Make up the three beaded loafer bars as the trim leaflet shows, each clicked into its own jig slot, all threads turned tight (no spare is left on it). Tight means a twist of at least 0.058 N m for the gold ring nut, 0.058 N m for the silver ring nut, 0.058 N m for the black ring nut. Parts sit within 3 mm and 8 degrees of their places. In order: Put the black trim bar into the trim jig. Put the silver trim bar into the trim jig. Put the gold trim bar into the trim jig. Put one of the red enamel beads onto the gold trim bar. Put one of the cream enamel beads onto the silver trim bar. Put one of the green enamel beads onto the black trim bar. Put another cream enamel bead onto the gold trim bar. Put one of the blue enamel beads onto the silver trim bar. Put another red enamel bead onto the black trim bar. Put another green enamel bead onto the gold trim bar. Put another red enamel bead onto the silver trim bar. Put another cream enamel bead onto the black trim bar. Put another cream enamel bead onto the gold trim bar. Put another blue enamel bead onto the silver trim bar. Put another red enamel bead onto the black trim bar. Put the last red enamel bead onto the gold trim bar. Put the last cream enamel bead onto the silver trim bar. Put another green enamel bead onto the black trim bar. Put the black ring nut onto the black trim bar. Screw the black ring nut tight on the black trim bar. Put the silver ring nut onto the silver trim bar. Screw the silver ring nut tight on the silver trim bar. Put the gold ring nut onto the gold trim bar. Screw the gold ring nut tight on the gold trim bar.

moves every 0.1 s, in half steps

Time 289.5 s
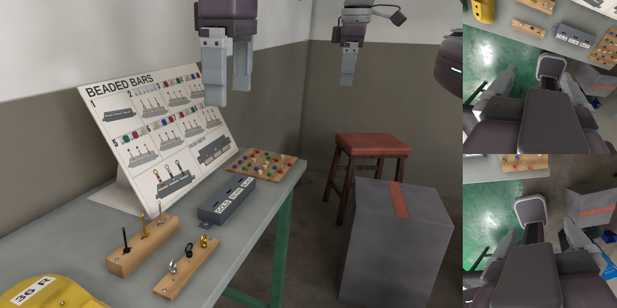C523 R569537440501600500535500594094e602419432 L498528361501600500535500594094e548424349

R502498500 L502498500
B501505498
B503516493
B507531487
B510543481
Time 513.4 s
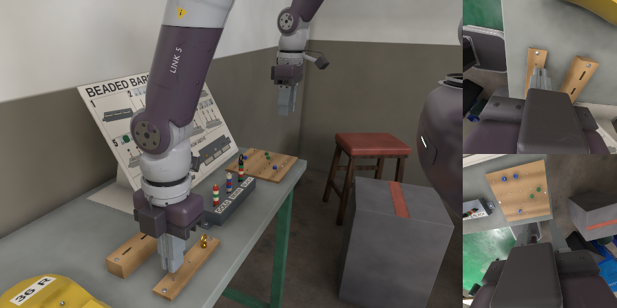C523 R537562458500600500546500589040e573452428 L476593344500600500412500547003e508474333

L502466499
L502460499
L503454501500494500500
L504450505500488500500
L510440518502482499500
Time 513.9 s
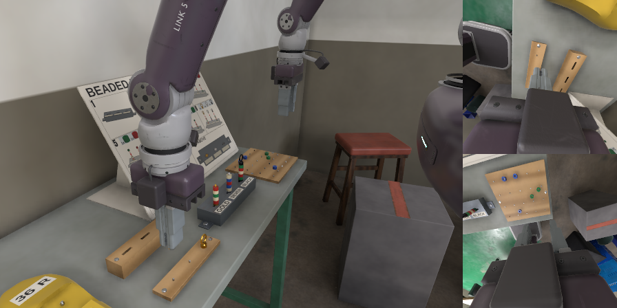C523 R537562458500600500546500589040e573452428 L477580346499600500409499541003e512465332

L517436532501478497500
L526452557499476498500
L533474578499474498500
L537488589502472499500
L537496591502470499500
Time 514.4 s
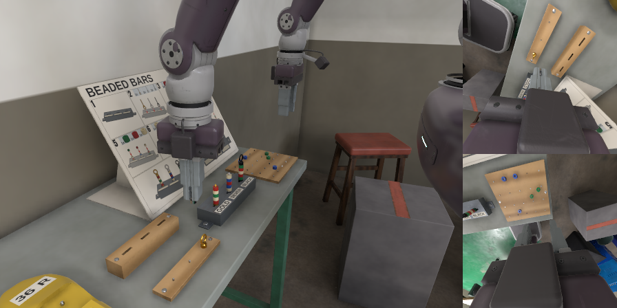C523 R537562458500600500546500589040e573452428 L484572364500600500402500517003e520458341

L538500593502468499500
L538502593502468499500
L539502590502470499500
L537502589504470499500
L535504583504472499500
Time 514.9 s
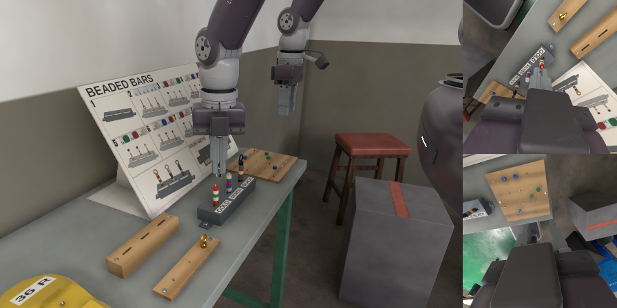C523 R537562458500600500546500589040e573452428 L494572389500600500401500488003e526462355

L532506574502474499500
L525506557503478501500
L516508537503482501500
L508508518502486499500
L503506503502492499500
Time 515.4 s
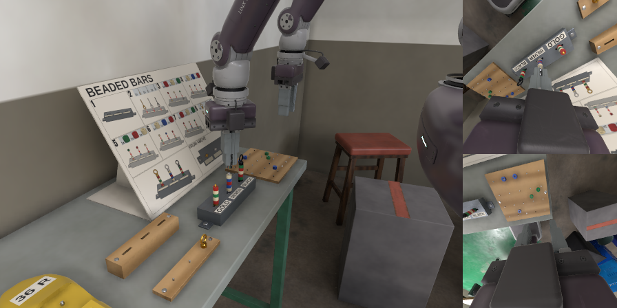C523 R537562458500600500546500589040e573452428 L498574401500600500404500471003e530467362

L501504497
L501500497500498500500
hold
hold
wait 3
L499500496
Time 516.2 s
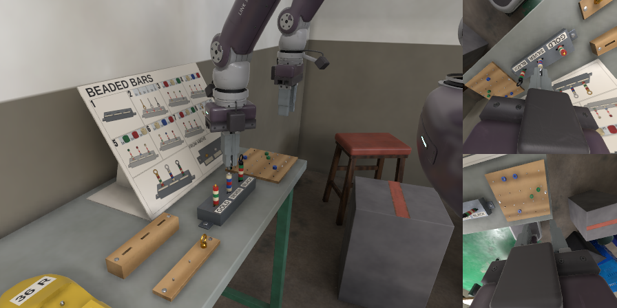C523 R537562458500600500546500589040e573452428 L498575401500600500405500470003e529468362

hold
hold
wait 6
L501502497
L501506497
L502508499
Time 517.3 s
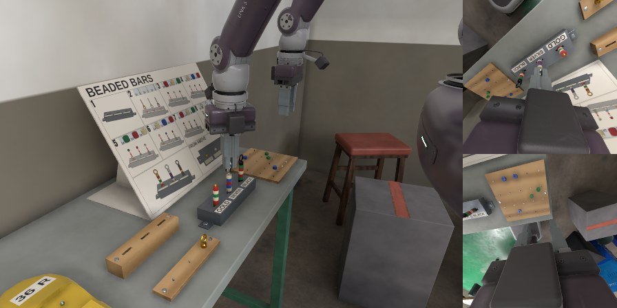C523 R537562458500600500546500589040e573452428 L498576401500600500405500470003e529468363

L502506499
L501504497
L501504497
L499504498
L501504497
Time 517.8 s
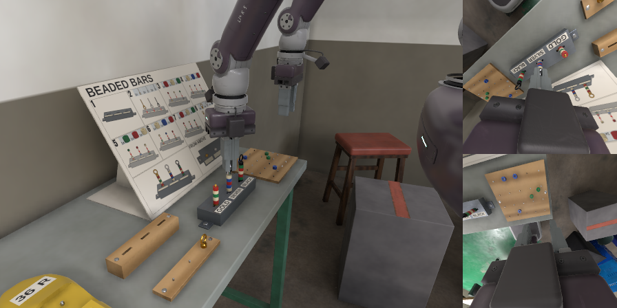C523 R537562458500600500546500589040e573452428 L498578401500600500405500470003e529470363

L501504497
L501502496
hold
hold
hold
L501502497500540500500
